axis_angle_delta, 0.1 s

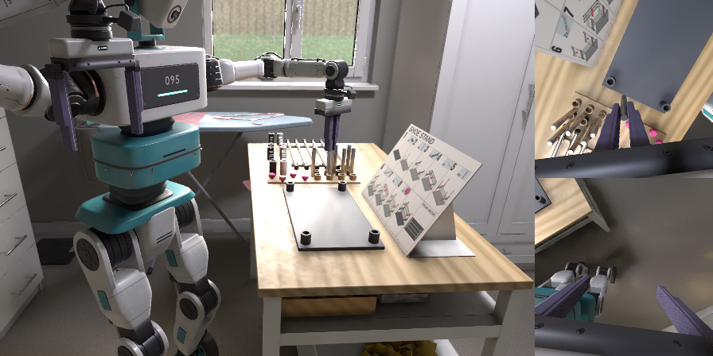R 260 -280 365, 0 0 -100, 0 -100 0, 128. L 370 505 170, 0 0 -100, -34 -94 0, 14. Base. Camera 874 -697 553, -50 79 -36, 84 54 2

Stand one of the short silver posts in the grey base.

right position: 0.0 0.0 0.0
left position: 3.7 -3.8 0.1; rotation: -0.85 -0.50 0.17 0.1; gripper: 0.0
base: 0.0 0.0 0.0
